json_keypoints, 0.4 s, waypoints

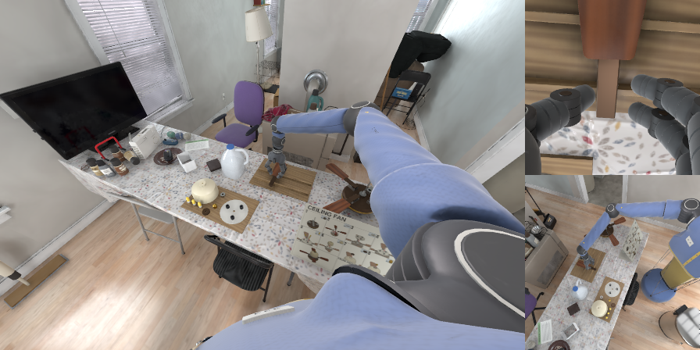R 873 -441 844, -4 5 -100, -72 -69 0, 34, tips 0 -29 176, 15 27 178, -15 27 178. Base. Head -23 46. Camera 134 -39 1699, 64 -27 -72, -39 -92 0
{"arm": {"points": [877.8, -446.7, 963.7, 892.4, -422.5, 844.0, 853.9, -459.7, 843.8], "thumb": [0.0, -28.6, 176.5], "index": [15.2, 27.4, 178.1], "middle": [-15.2, 27.5, 178.1]}, "base": [0.0, 0.0, 0.000], "head": [-0.399, 0.799]}

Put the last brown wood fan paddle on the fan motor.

{"arm": {"points": [885.8, -443.2, 918.0, 899.2, -418.6, 798.2, 860.5, -456.0, 798.3], "thumb": [0.0, -28.9, 176.6], "index": [15.2, 27.6, 177.5], "middle": [-15.2, 27.9, 178.6]}, "base": [0.0, 0.0, 0.001], "head": [-0.397, 0.799]}
